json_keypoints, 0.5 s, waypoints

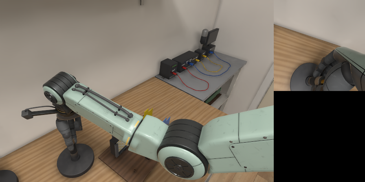R 749 104 112, -30 22 -93, 77 -52 -37, 21, tips 20 34 148, 31 72 150, 8 76 151, -13 51 68. Base. Camera 336 297 641, 45 -67 -59, -82 -58 3
{"arm": {"points": [784.3, 77.7, 223.3, 732.9, 114.1, 119.2, 764.4, 93.1, 104.2], "thumb": [20.4, 34.4, 148.0], "index": [31.4, 72.0, 149.8], "middle": [7.9, 76.5, 150.6], "ring": [-13.5, 50.6, 67.6]}, "base": [0.0, 0.0, 0.000]}

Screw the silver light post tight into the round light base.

{"arm": {"points": [755.7, 55.1, 222.2, 744.4, 112.5, 116.6, 749.1, 89.0, 106.5], "thumb": [21.5, 63.5, 138.0], "index": [28.4, 58.3, 144.7], "middle": [6.9, 58.3, 142.3], "ring": [-13.5, 51.6, 67.6]}, "base": [-0.1, 0.0, 0.000]}
